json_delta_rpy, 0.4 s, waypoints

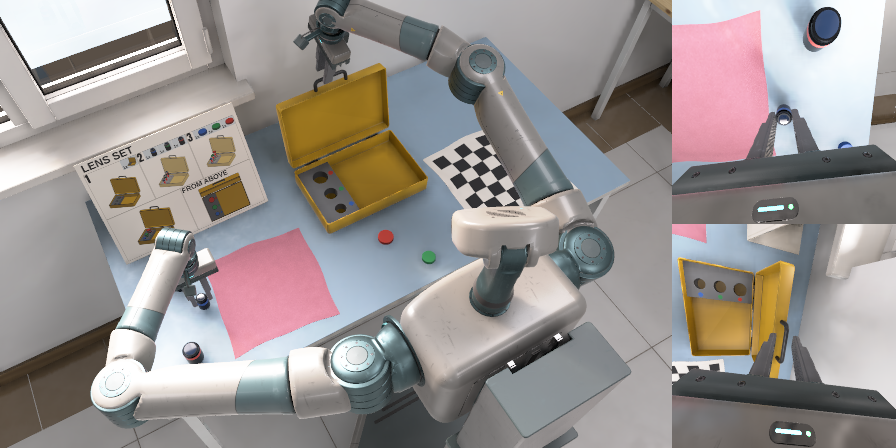R 827 -81 319, 28 0 -96, 96 -1 28, 30. L 543 435 41, 0 0 -100, 1 100 0, 29. Base. Camera -233 425 1432, 49 -24 -84, -48 -88 -3

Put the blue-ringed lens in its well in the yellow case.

{"right": {"position": {"x": -34.1, "y": -30.1, "z": -0.3}, "rotation": {"roll": -1.4, "pitch": 3.1, "yaw": 12.1}}, "left": {"position": {"x": 0.1, "y": -20.9, "z": 24.7}, "rotation": {"roll": 0.1, "pitch": 0.0, "yaw": 0.0}, "grip": 0.13}}
